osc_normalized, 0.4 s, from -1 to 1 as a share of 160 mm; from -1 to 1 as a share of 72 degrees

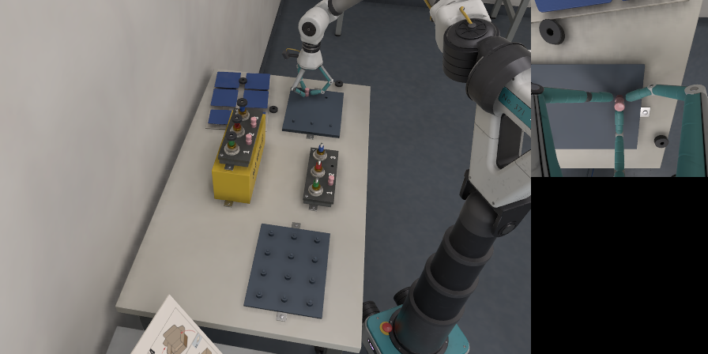R 118 -754 -1, 0 0 -100, -87 -50 0, 24, tips 0 -19 167, 16 9 168, -16 9 167. Base. Camera 743 461 1063, -25 -63 -74, -94 35 2

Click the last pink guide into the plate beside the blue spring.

[0.003, 0.000, -0.003, 0.000, 0.000, 0.000, 0.84, 0.000, 0.029, 0.009, -0.031, -0.019, -0.001, 0.027, -0.013, 0.005, 0.000, 0.000, 0.000]
